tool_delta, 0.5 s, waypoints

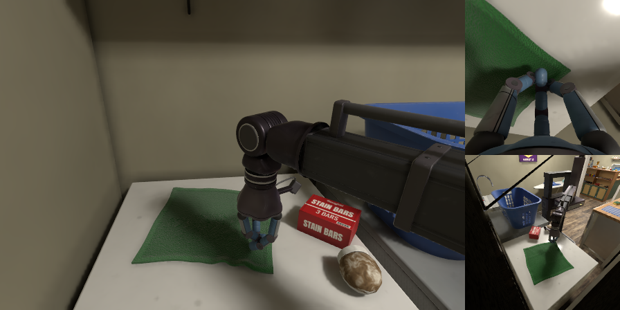R 54 385 420, 0 100 0, -1 0 -100, 7, tips 0 -5 145, -9 4 140, 16 -12 133. Camera 1270, 0 39 92, 100 -1 0

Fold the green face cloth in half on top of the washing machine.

R500500508500500500493t500503498i506495502m488510509
